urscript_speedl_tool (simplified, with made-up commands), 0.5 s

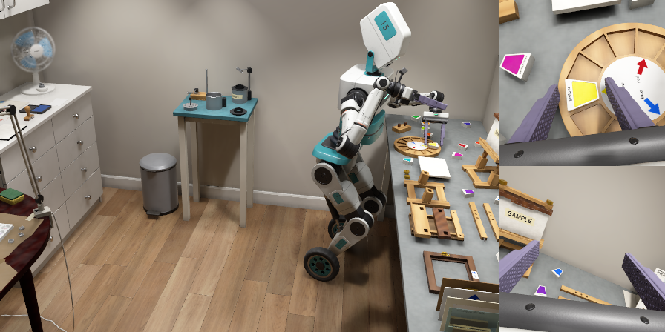R 810 775 2107, 93 29 -21, -12 -30 -95, 128. L 996 1157 2573, -11 80 -59, -98 0 18, 70. Base. Camera 1958, 1 45 89, 100 -1 0

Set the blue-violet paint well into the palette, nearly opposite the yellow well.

right: speedl(in_tool([0.000, 0.000, 0.000, 0.00, 0.00, 0.00]), a=5)
right: rq_move(0)
left: speedl(in_tool([0.020, -0.011, -0.051, 0.04, 0.00, -0.06]), a=5)
left: rq_move(116)
set_base([0.000, 0.000, 0.000])
